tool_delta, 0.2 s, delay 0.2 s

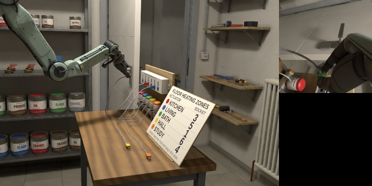R -68 250 1714, 62 75 24, -30 -5 95, 3, tips 19 41 148, 22 72 150, 8 54 76, -13 51 68. Base. Camera 504, 1 21 98, 100 -3 0

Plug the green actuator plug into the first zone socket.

R480511521499500500497t503516495i502484495m500500500r500500500
